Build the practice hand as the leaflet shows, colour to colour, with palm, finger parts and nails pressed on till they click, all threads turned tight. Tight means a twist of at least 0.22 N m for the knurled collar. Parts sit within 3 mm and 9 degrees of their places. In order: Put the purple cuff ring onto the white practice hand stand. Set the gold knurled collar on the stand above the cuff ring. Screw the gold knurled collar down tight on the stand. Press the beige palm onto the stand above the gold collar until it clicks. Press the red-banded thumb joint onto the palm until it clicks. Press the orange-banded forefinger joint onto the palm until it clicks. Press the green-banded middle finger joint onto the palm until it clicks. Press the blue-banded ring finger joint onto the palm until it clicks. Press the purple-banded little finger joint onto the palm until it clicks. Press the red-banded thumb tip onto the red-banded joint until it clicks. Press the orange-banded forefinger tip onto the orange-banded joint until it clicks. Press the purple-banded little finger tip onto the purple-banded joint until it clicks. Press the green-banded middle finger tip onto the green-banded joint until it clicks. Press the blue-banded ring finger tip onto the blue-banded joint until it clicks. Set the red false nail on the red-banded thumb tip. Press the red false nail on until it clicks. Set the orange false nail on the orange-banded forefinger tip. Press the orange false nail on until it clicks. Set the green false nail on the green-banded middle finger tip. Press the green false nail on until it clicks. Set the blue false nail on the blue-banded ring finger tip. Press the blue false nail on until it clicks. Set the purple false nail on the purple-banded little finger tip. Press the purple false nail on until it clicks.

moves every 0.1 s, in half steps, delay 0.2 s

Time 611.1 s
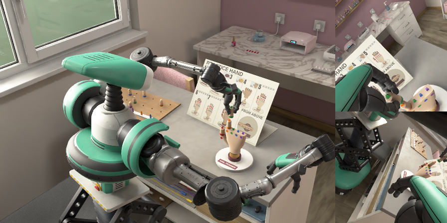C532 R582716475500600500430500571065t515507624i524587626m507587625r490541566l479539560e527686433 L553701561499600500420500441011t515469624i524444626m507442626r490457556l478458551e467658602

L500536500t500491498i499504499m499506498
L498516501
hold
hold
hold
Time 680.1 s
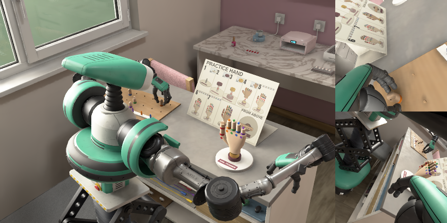C532 R582716475500600500430500571065t515507624i524587626m507587625r490541566l479539560e527687433 L479749678500600500412500547024t515473624i524435626m506433625r490460566l478461559e393688643

Lt500496500m500504500
Lt500496500i500504500m500504500
Lt500496500i500505500m500504500
Lt500501500i500501500m500504500
Lm500505500
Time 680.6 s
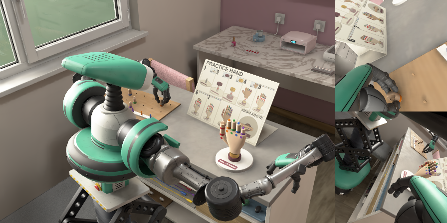C532 R582716475500600500430500571065t515507624i524587626m507587625r490541566l479539560e527687433 L480749678500600500412500547014t515468625i524441626m506439625r490460566l478461559e393688643

Lt501495499i499503499m500500499
Lt501489498i499505499m500501499r500500499l501500499
Lm500500499r500500497l501500497
Li499505499m500503499
Li499506498r500500497l501500497
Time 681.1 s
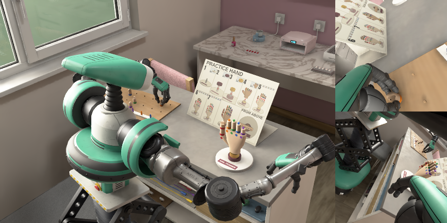C532 R582716475500600500430500571065t515507624i524587626m507587625r490541566l479539560e527687433 L480749678500600500412500547012t515467625i524442626m506440625r490460565l479461559e393688643

Lt501492497m500504498r500500497
L500492500t501491497l501499498
L500478500r500500497l500500498
L504462492500498500500l500500498
L512450479500492500500r500499497l500500498
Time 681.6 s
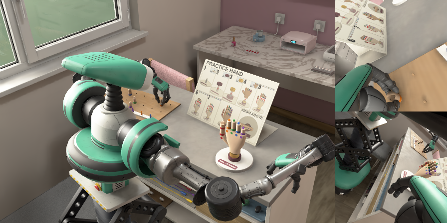C532 R582716475500600500430500571065t515507624i524587626m507587625r490541566l479539560e527687433 L480748678500600500412500547011t515467624i524443626m506440625r490460561l479460555e393688643

L528444460500484500500
L543448437499478498500
L555452419499474498500t502490497i498506498r500499499l500499499
L558452414499472498500t502489497i498507498m500504499e490478497
L559452411499470498500t502488496r499499499l500499499e506474501
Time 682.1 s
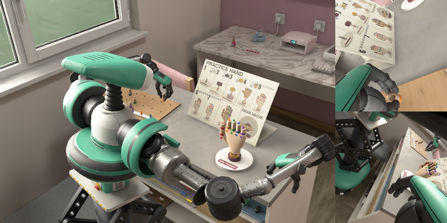C532 R582716475500600500430500571065t515507624i524587626m507587625r490541566l479539560e527687433 L486736667500600500407500536011t514467624i524443626m506440625r490459557l479460552e389684642

L557454412499470498500r499499499l500499499
L557454412499472498500t502488497i499508497m499505498
L558454414499472498500
L557456412499470498500
L557456412499470498500e554462503
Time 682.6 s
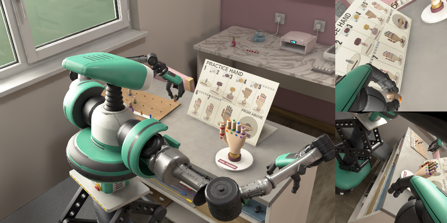C532 R582716475500600500430500571065t515507624i524587626m507587625r490541566l479539560e527687433 L500724644500600500401500511011t515467624i524443626m506440625r490458556l478459551e393678643

L557458412499470498500e564456500
L559460411500470500500e574456496
L559462411500470500500e582456490
L559462411499470498500e589456483
L559466411499468498500e595456474
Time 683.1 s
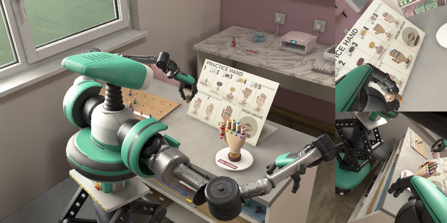C532 R582716475500600500430500571065t515507624i524587626m507587625r490541566l479539560e527686433 L514714621500600500401500484010t514467624i525443626m506441625r490458556l478459551e410668642

L561464410499468498500e601452462
L559468408500468500500e603452451
L559468408502468499500e601458442
L559472408502468499500e600462430
L561470410499468498500e596468421
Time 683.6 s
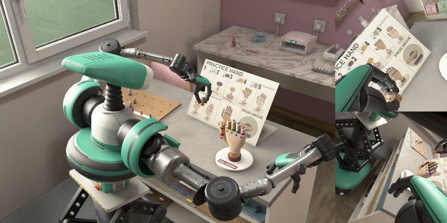C532 R582716475500600500430500571065t515507624i524587626m507587625r490541566l479539560e527687433 L529705598500600500410500457010t514467624i525443626m506441625r490458556l478459551e436656631

L561470410499468498500e592474412
L559472408499470498500e586478401
L556474413500472497500e581492400
L549482421502474499500e570516413
L535498443502480499500
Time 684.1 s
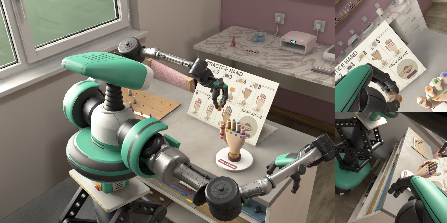C532 R582716475500600500430500571065t515507624i524587626m507587625r490541566l479539560e527687433 L544699574499600500425499434010t514467624i525443626m506441625r490458556l478459551e459650608

L517520473
L505526496t503488496r500499499
L500514503499500498500
hold
hold
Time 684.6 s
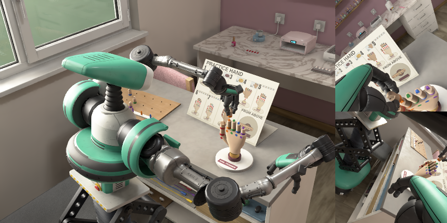C532 R582716475500600500430500571065t515507624i524587626m507587625r490541566l479539560e527686433 L550701564500600500433500425010t515467624i525443626m506441625r490457556l478459551e466654599

L499500498
L497502500500496500500t504483495i497511496m500507497r500500501
L496502501500490497500t504478492i496514494m500509495
L497504500499486496500
L497504500499486496500t504477492i497515494m500509496r500500499
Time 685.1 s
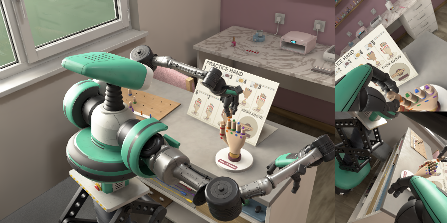C532 R582716475500600500430500571065t515507624i524587626m507587625r490541566l479539560e527686433 L550701564500600500435500424010t515466624i524443626m506441625r490457556l478459551e466654599

L497504500500488497500i497514494
L499504498
L499506498t503481493i497513495m499508497
L498508501t503484495i498511496m499506498l500499500
L498508501e505512504
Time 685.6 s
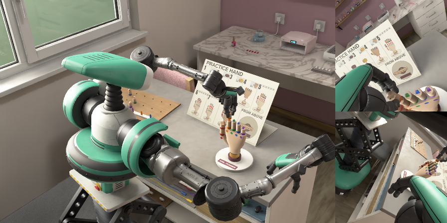C532 R582716475500600500430500571065t515507624i524587626m507587625r490541566l479539560e527686433 L550702563503600500442502418009t515466624i524443626m506441625r490457556l478459551e467654598

L500506500e506518505
L500506500t503483494i497512495m500507497e507514503
L500506500t503481493i497513495m500508496e502508503
Lt503478492i496514494m500509496
Lt503477491i496514494
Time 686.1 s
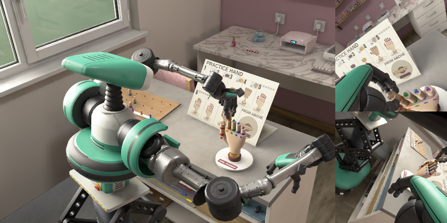C532 R582716475500600500430500571065t515507624i524587626m507587625r490541566l479539560e527686433 L550704564503600500442502418009t515466624i524443626m506441625r490457556l478458550e468657599

hold
L500506500
L500510500
L498512501
L498516501
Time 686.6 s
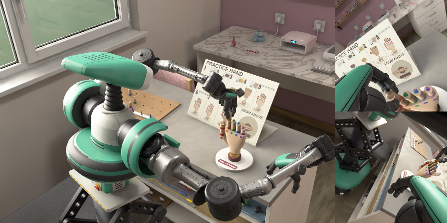C532 R582716475500600500430500571065t515507624i524587626m507587625r490541566l479539560e527686433 L550704564503600500442502418009t515466624i523443626m506441625r490457556l478458550e468657599

L500518500
L500520500
L500522500
L500522500
hold
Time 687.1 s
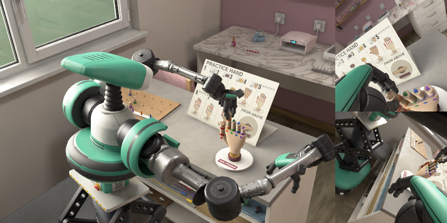C532 R582716475500600500430500571065t515507624i524587626m507587625r490541566l479539560e527686433 L550705564504600500442502418009t515466624i523443625m506442625r490457556l478458550e468658600

hold
L500514500
L500508500
L500504500
L500500500
L499498498
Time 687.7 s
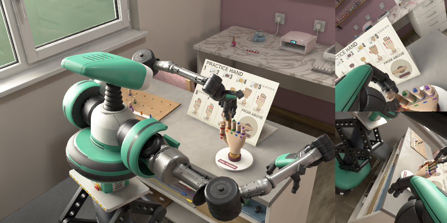C532 R582716475500600500430500571065t515507624i524587626m507587625r490541566l479539560e527686433 L550705564503600500442502418009t515466624i523443625m506442625r490457556l478458550e468658600

hold
Lt503481494i498513495m500507497
Lt502485496i498512496m500506498
Lt502485495
Lt502484495
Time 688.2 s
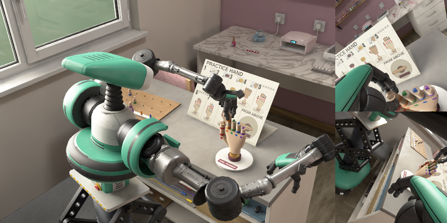C532 R582716475500600500430500571065t515507624i524587626m507587625r490541566l479539560e527686433 L550705563503600500442502418010t515467625i524443626m506441625r490457556l478458550e468658600

Lt502488496i498509497m500505498
Lt501496499i499503499m500502499
Lt500501500i500499500m500499500
Lt500501500i500499500
Lt500502500i500498500m500498500
Lt500502500i500498500m500498500
Lt500505500i500493499m500494500r500501502l500501501
Lt500508500i499488499m500489500l501503503
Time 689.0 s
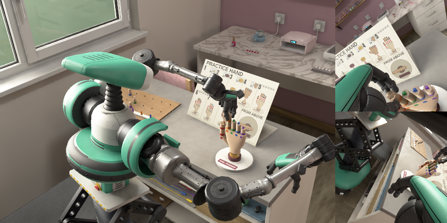C532 R582716475500600500430500571065t515507624i524587626m507587625r490541566l479539560e527686433 L550705563503600500442502418015t515469625i524440626m506439625r490457556l478458550e468658599

Li499491500m500492500r500502506l500501504
Lr500501504l501502504
Lm501500500l501501505
Lr500500502
L498496501l500499503
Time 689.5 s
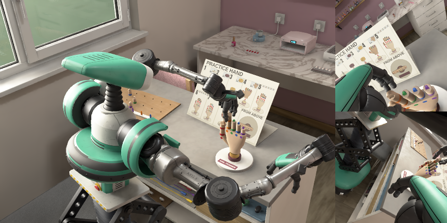C532 R582716475500600500430500571065t515507624i524587626m507587625r490541566l479539560e527686433 L550705563503600500442502418033t514477625i523429626m506429625r490459561l478461555e468658599

L498476504r500500502l500500502
L491456509500502500500r500500502
L469462529501514502500r500500502
L444484553501526502500r500500502e440486585
L428502571498534501500e421500609
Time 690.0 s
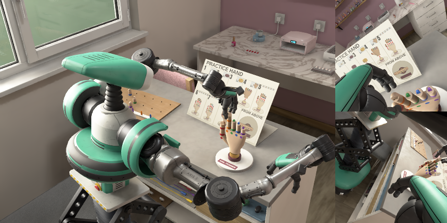C532 R582716475500600500430500571065t515507624i524587626m507587625r490541566l479539560e527686433 L549700565503600500441502419033t514477625i523429626m507429625r490459564l478461559e465656603

L421514579498536501500e407512611
L420520580500538503500e396520605
L418520578500538503500
L417522577500538503500
L418522578500538503500
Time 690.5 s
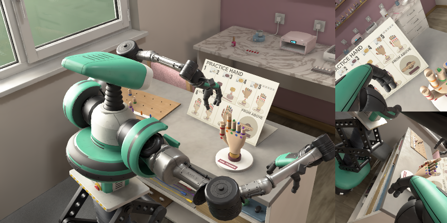C532 R582716475500600500430500571065t515507624i524587626m507587625r490541566l479539560e527686433 L530701584503600500419502441033t514477625i523429626m507430625r490459566l478461559e441659630

L420522580500538503500
L420522580500538503500
L418522578500538503500e369544523
L420524580500538503500e373540508
L420526580501538502500e380540495
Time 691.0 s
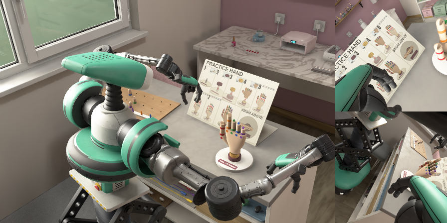C532 R582716475500600500430500571065t515507624i524587626m507587625r490541566l479539560e527686433 L510707605502600499404502472033t514477625i523429626m507429625r490459566l478461559e408671643

L421530579501538502500
L421530579501536502500
L421532579501536502500
L421532579501536502500
L420534577501536502500
